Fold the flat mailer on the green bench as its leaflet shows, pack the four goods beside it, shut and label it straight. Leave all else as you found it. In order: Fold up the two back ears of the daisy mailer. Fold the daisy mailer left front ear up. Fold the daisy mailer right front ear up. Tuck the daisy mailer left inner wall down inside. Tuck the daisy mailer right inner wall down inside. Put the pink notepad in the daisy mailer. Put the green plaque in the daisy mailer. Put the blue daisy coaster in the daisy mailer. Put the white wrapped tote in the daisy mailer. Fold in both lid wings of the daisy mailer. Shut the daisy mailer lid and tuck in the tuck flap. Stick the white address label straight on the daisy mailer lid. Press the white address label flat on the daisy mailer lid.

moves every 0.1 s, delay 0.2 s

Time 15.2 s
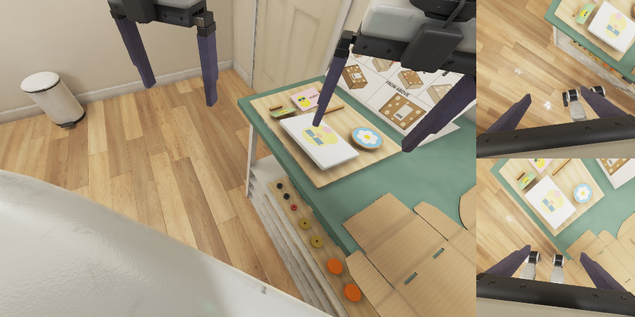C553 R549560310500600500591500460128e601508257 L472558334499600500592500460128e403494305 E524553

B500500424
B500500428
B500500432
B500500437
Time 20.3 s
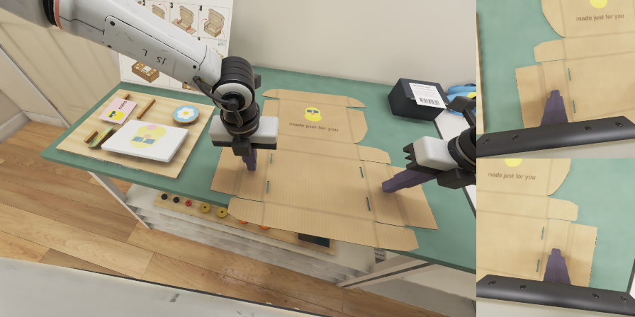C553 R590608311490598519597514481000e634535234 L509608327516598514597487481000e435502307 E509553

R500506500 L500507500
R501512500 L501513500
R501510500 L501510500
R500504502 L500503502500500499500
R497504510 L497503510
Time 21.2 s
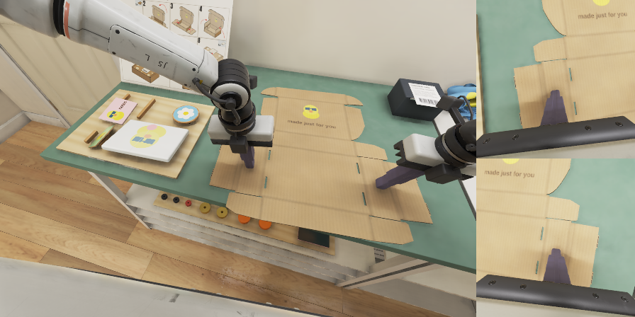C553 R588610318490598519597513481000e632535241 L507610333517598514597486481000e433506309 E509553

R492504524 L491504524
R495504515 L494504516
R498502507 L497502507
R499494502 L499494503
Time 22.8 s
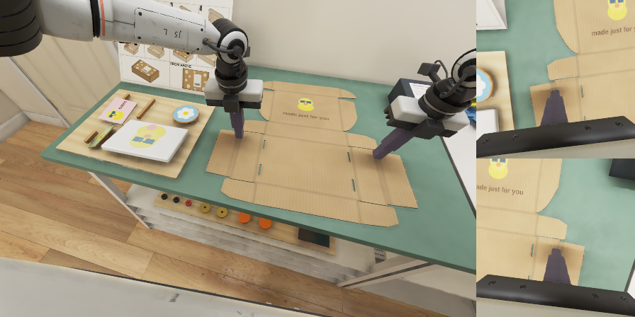C553 R597608340495600507598506480000e621534262 L499608359507600505598494481000e439517312 E509553

R520503522495500496500 L493503528497500505500
R512502512 L496501516499500503500
R504500504 L498500506
hold
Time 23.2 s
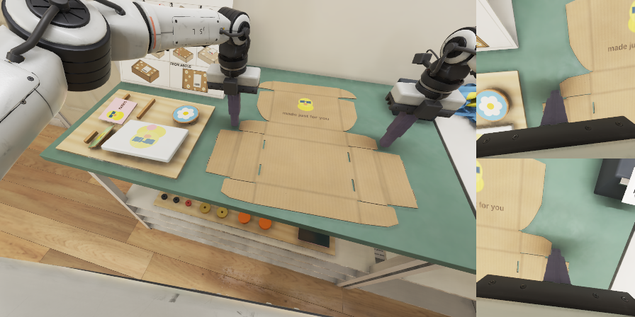C553 R605609348499600500598501480000e611535273 L497609370500600499598499480000e451526312 E509553

hold
R500501500 L500500501
hold
R500504500 L500503500
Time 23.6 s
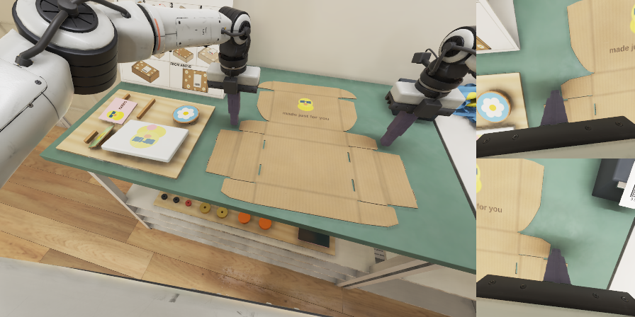C553 R605609349500600500598500480000e611535274 L497609370500600500598500480000e451526312 E509553

R499510500 L501510500
R498511501 L501511500
R497506501 L503507500
R495502501 L504502499
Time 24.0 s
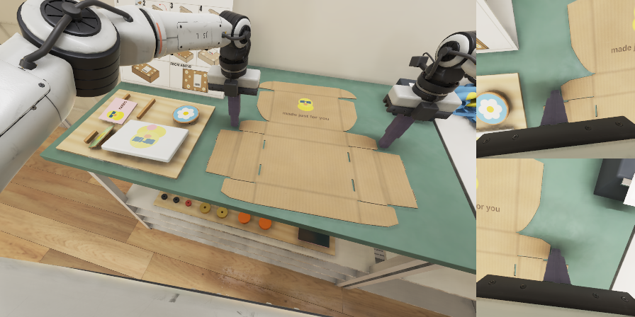C553 R605612348500600500598500480000e611536274 L497612370500600500598500480000e452528312 E509553

R492502502 L507501499
R492500502 L507500499
R494498502 L505498499
R495495501 L504495499
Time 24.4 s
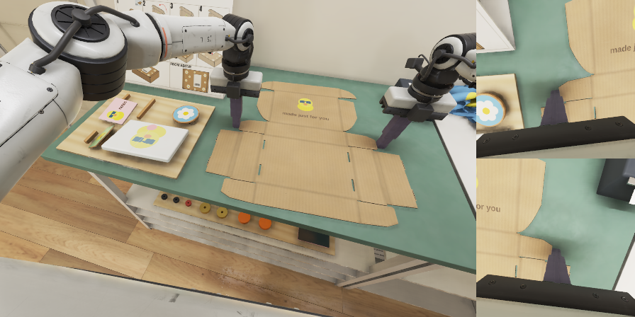C553 R604612349501600500598499480000e610536274 L498612370499600500598501480000e454528312 E509553

R495492501 L505492498
R494488501 L506489498
R493486502 L507487498
R492484502 L508484498
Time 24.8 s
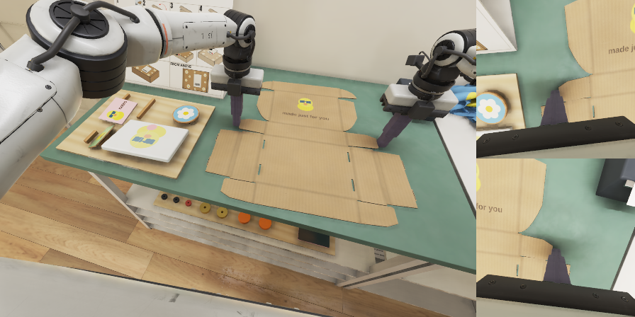C553 R603609349501600500598499480000e610535274 L498609370499600500598501480000e454527312 E509553

R490483503502499501500 L511482497502500498500
R485480503505500502500 L515481497504500496500
R481479504508500503500 L519480496506500494500e488476498
R474484505511500504500 L526484494508500492500
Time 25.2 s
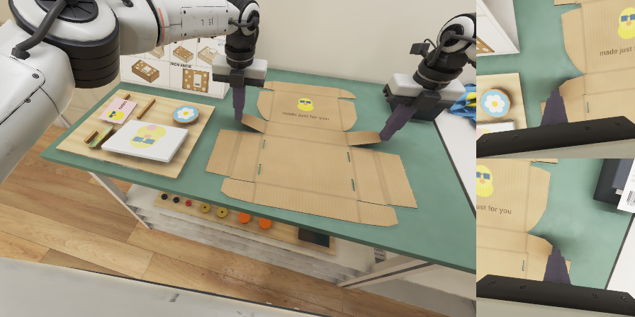C553 R601601350501600503598499479000e612532273 L501601370500600504598501480000e452521312 E509553

R468492507512500506500 L532491493509500490500
R462499509512500507500 L538498492509500489500
R464499510512501507500 L537498496509499489500
R464499509510501508500 L537499494505499489500
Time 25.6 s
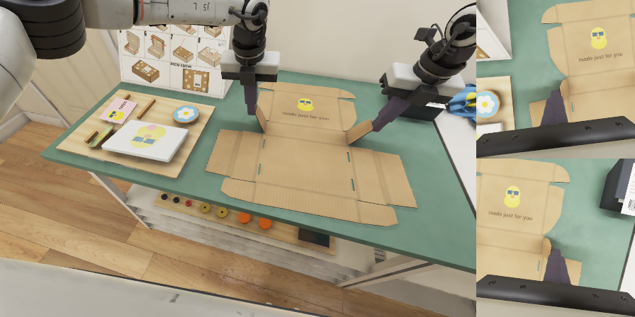C553 R588596352495598520598509480000e617531268 L513596367512598517598491480000e448513310 E509553

R467504508506500509500e500505500 L534505494501499489500
R470512507503500509500e497508503 L530513494499500490500
R473518505501500509500e496512504 L526518495498500492500
R480521504501500507500e497511503 L520521496499500494500
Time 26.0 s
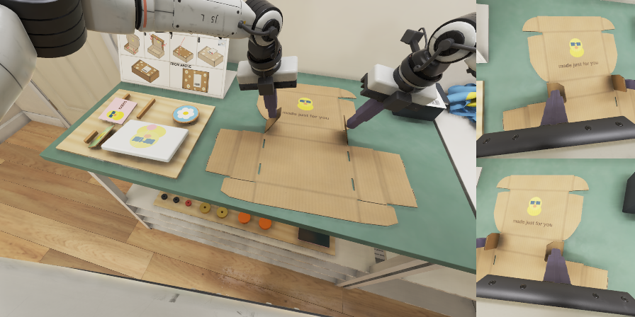C553 R574599356484594530596522481000e617534267 L528599365527594521595477481000e449515311 E509553

R488522503501500504500 L513522497500500496500
R493518501 L506518498500500498500
R496512500 L503511500
R498507500 L502507500
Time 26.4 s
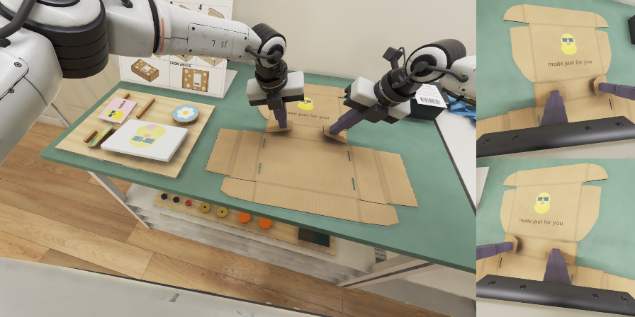C553 R568607357478592531594529481000e616538269 L534607364532592520594471481000e452521312 E509553

hold
hold
R501493479497499498500 L492493482498501503500e492482498
R504484459494499496500 L481484464496501506500e483467496
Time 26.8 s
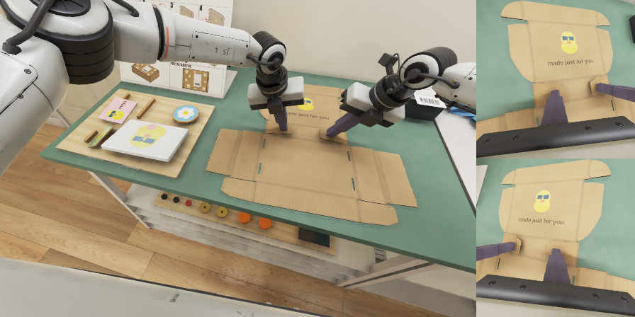C553 R567608357478592531594529481000e616538269 L534608364532592520594471481000e452522312 E509553

R513484450493499495500 L469484458496501507500e477467496
R520493449492499495500 L461492461495501508500e474473495
R525499451492499495500 L457498465494501508500e473477494
R527499451492499495500 L457499465495501508500e474481494
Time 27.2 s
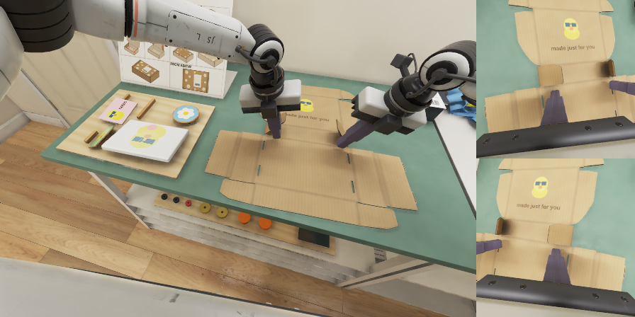C553 R572603338484596522596521480000e623534259 L523603348524596515596479481000e443509310 E509553

R527499450492499494500 L456499465495501508500e474484493
R527500450492499494500 L455500465495501508500e475485492
R527501451492499495500 L455501466495500509500e477486491
R527502451492499495500 L456502466495500509500e478490492
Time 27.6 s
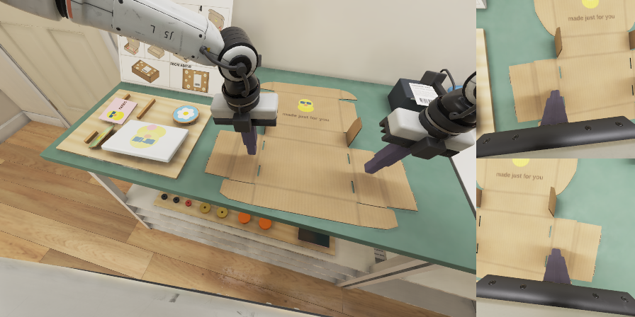C553 R583603317491599512597511479000e630532246 L504603333513599508597488481000e432501307 E509553

R524511452492499494500 L460511466494501508500e478503498
R519519458493499495500 L466519468495501508500e484510502
R511515474495500497500 L480515480e494507502
L493505493499500502500
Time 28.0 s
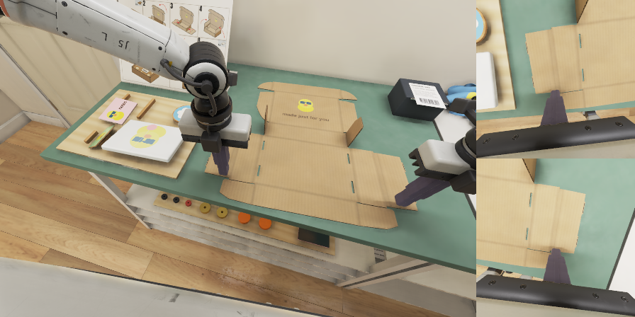C553 R593608297499600502598502480000e634533232 L487608318502600501598498480000e423501305 E509553

hold
R500500500
R500500499 L500501500
R498501497 L499506498500501500500e498507502
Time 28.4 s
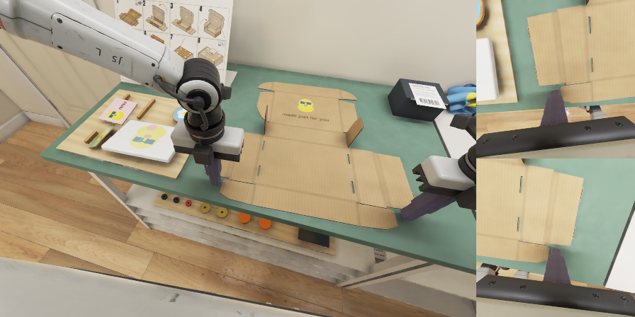C553 R594609294500600500598500480000e634533231 L485609316500600500598500480000e422502305 E509553

R496503495 L498510497e495514504
R497506496 L500508498e497513504
R498509498 L502504499
R498508500 L506501499
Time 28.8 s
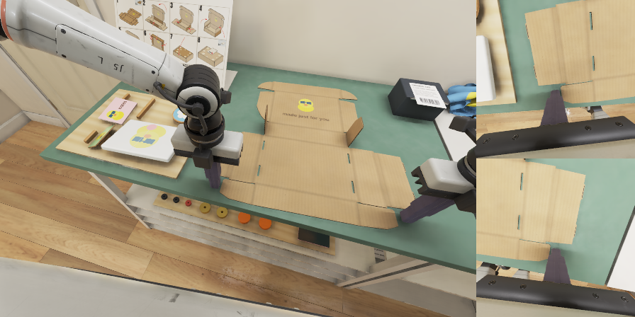C553 R593610293500600500598500480000e635533231 L485612315500600500598500479000e421506306 E509553

R497504501 L508501498
R495502502500501500500 L506499499
R492501502 L503497500
R492500502 L501494501
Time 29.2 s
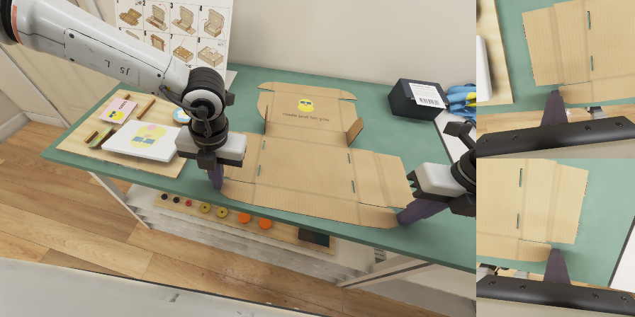C553 R592612293501600500598499479000e634534232 L487612315500600500598500479000e423506307 E509553

R493497502 L503491500
R494494502 L505487499
R494491502 L507485498
R494488502 L509483498
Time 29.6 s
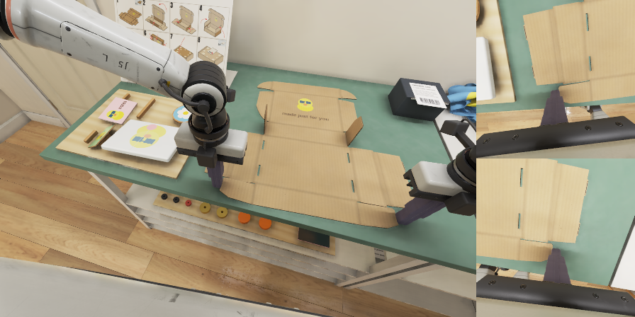C553 R591611293501600500598499479000e634534233 L487608315499600500598501480000e422504306 E509553

R493485502 L512482497
R491484502 L516480497499501497500
R488482503 L521480496498501495500
R484481503501499503500 L528487494498500493500e505496500
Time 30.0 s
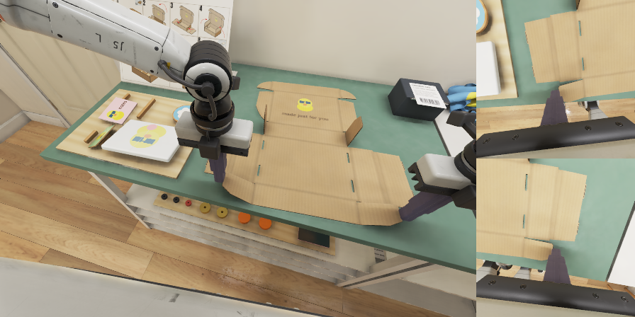C553 R590605293501600500598499479000e634532234 L490600315499600500598501479000e423501305 E509553

R480481504501499506500 L533494493499500491500e510500502
R474487506501500507500 L537499491498500491500e512504504
R470492507502501507500 L537498490498500490500
R465495506502500508500 L535502490498500490500
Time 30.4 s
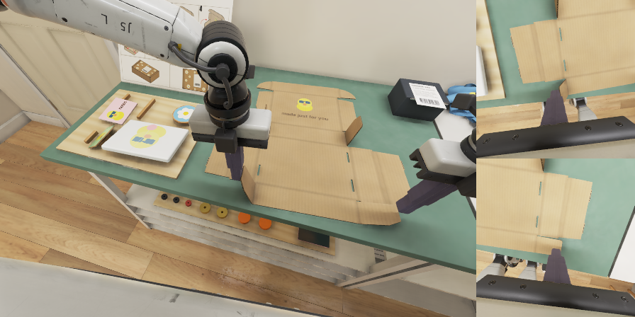C553 R582597295495600501598505479000e633531237 L503596311510599498597490479000e427501306 E509553

R463497505502500509500 L533509492498500491500
R464503506502500510500 L529516494498500491500
R467509507502500510500 L524521495499500492500
R472516506502500508500 L515523497499500495500
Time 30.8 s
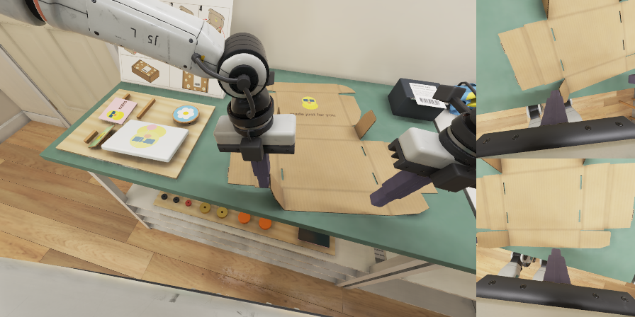C553 R566597298483598504596518480000e631531242 L517600308523597495595476480000e432506309 E509553

R477521505502500507500 L509521498499500497500e507510504
R484523503501500506500 L505515499500500498500
R491521502 L503510500
R496516501501500502500 L501506500
